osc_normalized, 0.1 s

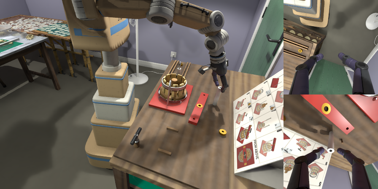R 610 -270 942, 33 8 -94, -26 96 -1, 34, tips 0 -26 146, 0 25 147. L 365 337 1050, 0 0 -100, -18 98 0, 40, tips 0 29 146, 0 -28 147. Base. Camera 334 -966 1394, -11 79 -61, 99 13 0

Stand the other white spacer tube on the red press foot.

[-0.002, 0.001, -0.021, 0.000, 0.000, 0.000, 0.56, 0.000, 0.035, 0.000, 0.000, -0.041, 0.000, 0.000, 0.000, 0.000, 0.000, 0.000, 0.000, 0.36, 0.000, 0.000, 0.000, 0.000, 0.000, 0.000, 0.000, 0.000, 0.000]
